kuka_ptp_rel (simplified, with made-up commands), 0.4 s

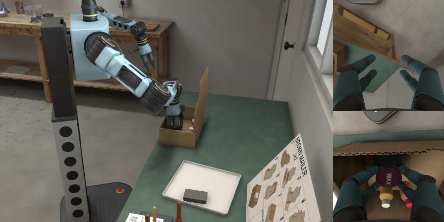R joints 52 43 -85 108 49 -80 10, 405 -155 814, 11 -8 -99, 52 86 -1, 36, tips 19 -25 131, 19 27 131, -19 26 131, -19 -25 131. L joints 27 89 -37 140 70 -73 -37, 372 288 982, 27 -2 -96, 1 100 -2, 52, tips 19 34 131, 19 -34 131, -19 -34 131, -19 34 131. Torso joints 753. Base. Camera -3 -1480 1619, 23 86 -46, 97 -26 1

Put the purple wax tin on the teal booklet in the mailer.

R: PTP_REL {A1 -0.84, A2 -0.58, A3 -0.27, A4 -1.45, A5 -0.81, A6 1.09, A7 -0.24}
R: GRIP(22.2)
R: SET_thumb({thumb_x 0.7, thumb_y -7.7, thumb_z 1.8})
R: SET_index({index_x 0.0, index_y 12.8, index_z 3.9})
R: SET_middle({middle_x 0.0, middle_y 12.9, middle_z 3.9})
R: SET_ring({ring_x 0.0, ring_y -10.7, ring_z 3.7})
L: PTP_REL {A1 0.02, A2 -0.02, A3 0.01, A4 0.06, A5 -0.02, A6 -0.06, A7 0.06}
L: GRIP(52.8)
